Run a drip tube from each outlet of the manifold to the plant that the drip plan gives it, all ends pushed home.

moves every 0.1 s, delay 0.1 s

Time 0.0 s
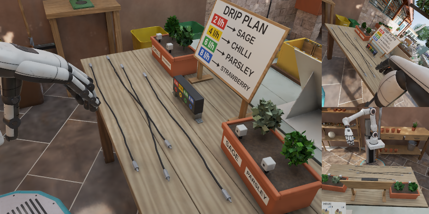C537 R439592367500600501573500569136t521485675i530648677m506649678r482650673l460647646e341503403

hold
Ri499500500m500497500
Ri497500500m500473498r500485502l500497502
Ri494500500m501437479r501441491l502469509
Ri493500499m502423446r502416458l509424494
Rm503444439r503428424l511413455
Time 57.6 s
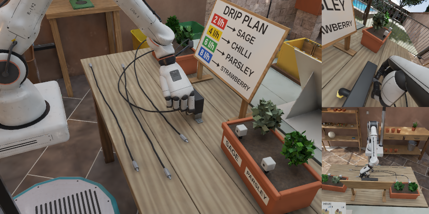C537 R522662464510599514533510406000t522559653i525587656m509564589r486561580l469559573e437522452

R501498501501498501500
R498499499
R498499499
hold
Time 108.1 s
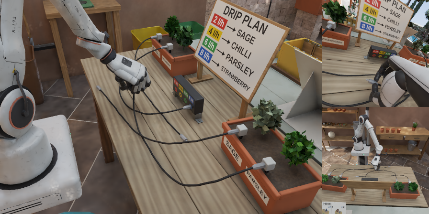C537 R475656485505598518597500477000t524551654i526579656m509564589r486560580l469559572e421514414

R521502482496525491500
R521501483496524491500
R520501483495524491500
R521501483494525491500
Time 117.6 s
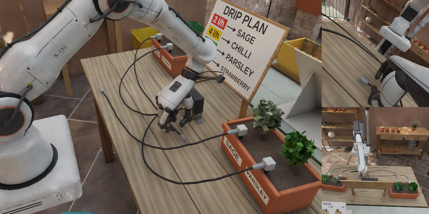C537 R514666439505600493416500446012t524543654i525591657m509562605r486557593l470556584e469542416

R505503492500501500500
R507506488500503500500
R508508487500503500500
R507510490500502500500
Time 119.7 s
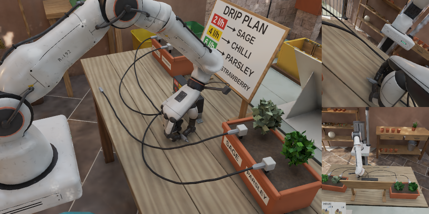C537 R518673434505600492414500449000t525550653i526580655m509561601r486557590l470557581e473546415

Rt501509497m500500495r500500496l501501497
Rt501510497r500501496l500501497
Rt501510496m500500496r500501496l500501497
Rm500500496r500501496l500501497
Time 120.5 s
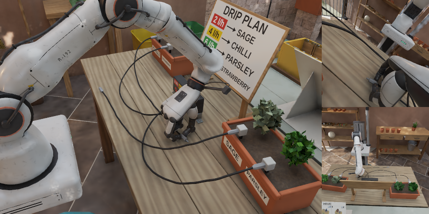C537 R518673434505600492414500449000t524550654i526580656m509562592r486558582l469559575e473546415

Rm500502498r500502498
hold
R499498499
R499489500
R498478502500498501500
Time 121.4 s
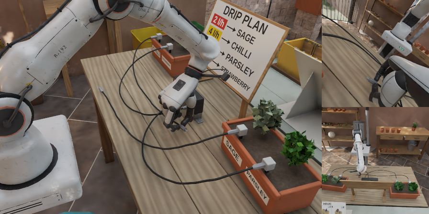C537 R515659439503600491424496435000t524550654i526580656m509564589r486560580l469560573e466541418

R486492526494475505500
R485497526493475504500
R485500525493475503500
R484501526493474502500
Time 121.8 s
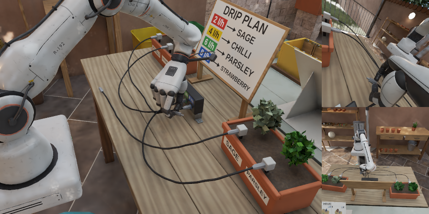C537 R509656450500599483453485413000t524550654i526580656m509564589r486560580l469560573e459544428

R484501526493474501500
R484500526493475501500
R484500525493475500500
R484500525494475499500
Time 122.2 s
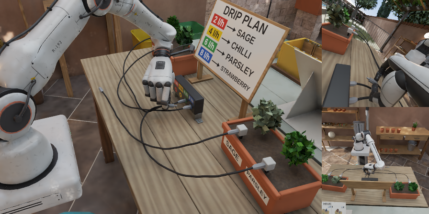C537 R504656459505597475486476404000t524550654i526580656m509564589r486560580l469560573e452547436

R483500525494475499500
R485500524494476499500
R495506524494479498500
R507512522496484498500
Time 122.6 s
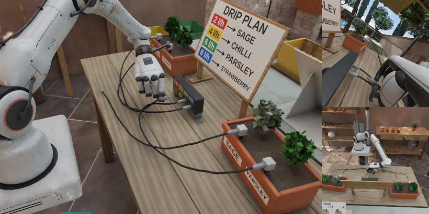C537 R498657470516594470522467408000t524550654i526580656m509564589r486560580l469560573e441548442

R516514516498491499500
R518512510
R511507504
hold
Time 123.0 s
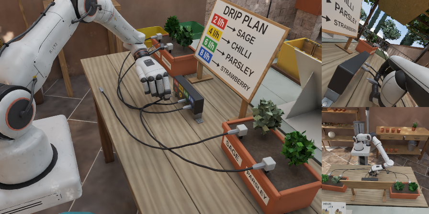C537 R505663478522592468535462414000t524550654i526580656m509564589r486560580l469560573e441557447

hold
hold
hold
R508497501501504499500
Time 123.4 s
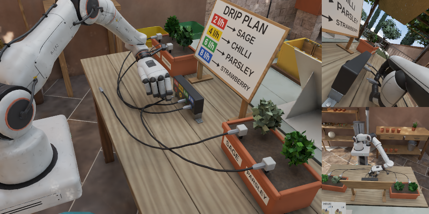C537 R505663478522592468535462414000t524550654i526580656m509564589r486560580l469560573e441557447

R515496502501507498500
R515497502501505499500
R510499502500502500500
R507499502
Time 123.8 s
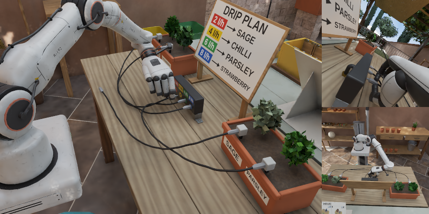C537 R510662480521592468528463412000t524550654i526580656m509564589r486560580l469560573e445562448

R505500501
R504499501
R503499501
hold
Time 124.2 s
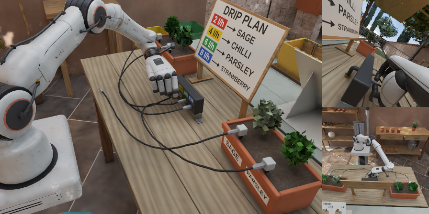C537 R512662480521592467528462412000t524550654i526580656m509564589r486560580l469560573e446564448

hold
hold
hold
R502498500t504516493i503485492m500499501r500501500l501499500
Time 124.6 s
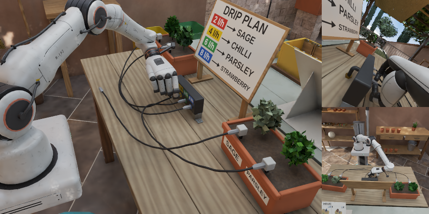C537 R512662481521592468528462412000t523551654i526580656m509564589r486560580l469560573e446564448

R503498500t504520490i504480488
Rt505521490
R502499500t505521490i504479488
Rm500501500
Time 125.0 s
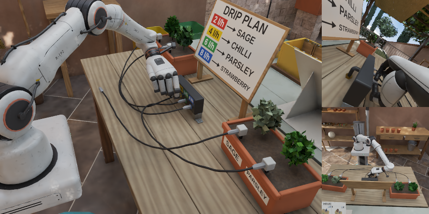C537 R513662481521592467528462412000t523552653i527580656m509563590r486561580l469559573e446565448

R503499500501500500500
R505498501502501501500
R507497502504501502500
R508497503505500502500
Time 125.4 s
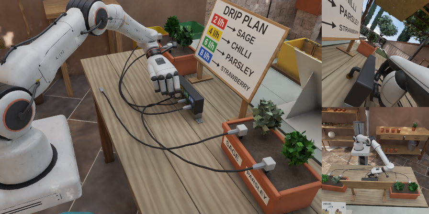C537 R514662481520593470527465410000t523552654i527580656m509564589r486561580l469559573e447564448

R509497503505500502500
R509498502505500502500
R509498500505500502500
R508498501506499502500
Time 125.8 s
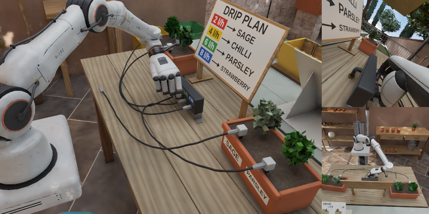C537 R515662482517596477527473408000t522552654i526580656m509564589r486561580l469559573e448561446

R507498501505499502500t505521489m500500499r499501499
R507498501503500502500
hold
hold
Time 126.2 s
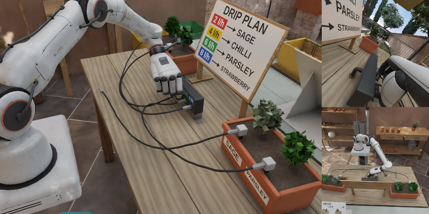C537 R515662482516597481527477407000t521552654i526580656m509564589r486561579l469559573e448558444

hold
R507498501
hold
R508498501
R508498502
hold
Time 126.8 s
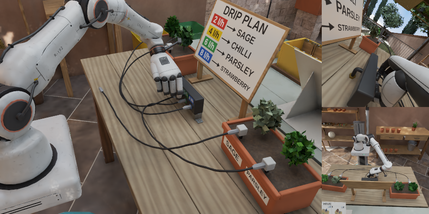C537 R515662482515597481527477406000t520552653i526580656m509564589r485561579l469559573e448558445

R507498503
R507497502
R507496501
R508497500
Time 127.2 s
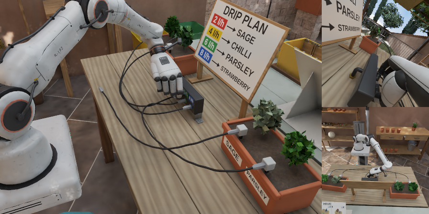C537 R515662483515597481527477406000t520552654i526580656m509564589r485561579l469559573e448558444

R508498499
R508499499
R507500500
R507500501
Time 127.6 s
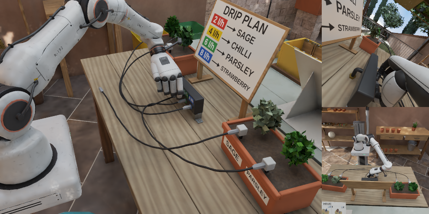C537 R516662482516597481527477407000t519552653i526580656m509564589r485561579l469559573e449558444

R506500502
R506499503
R506498503
R507498502
R507498501
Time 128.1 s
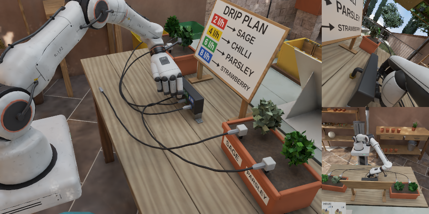C537 R515662483515597481527477406000t519553653i526580656m509564589r485561579l469559573e449559445

hold
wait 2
R504498500
R501498499t506515493i503484491
R501499499t502505498i501494498l500501500
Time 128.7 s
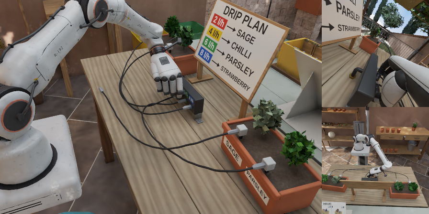C537 R515662482516597481528478407000t520552654i527580656m509564589r485561579l469559573e448558444

Rt499500500i499500500l500500501
Rt499499500i499501500l500499500
Rt500499499i500502499l501499500
Rt501498499i500502499l501500500
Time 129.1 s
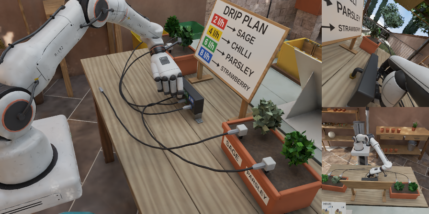C537 R516662483515597481528478407002t519550654i527582657m509564589r485561579l468559573e448558444

R500499498t500496499i499504499
Rt500496500i499503500
Rt500498500
Rt503500501i500501501m500498507r500498506l501497504
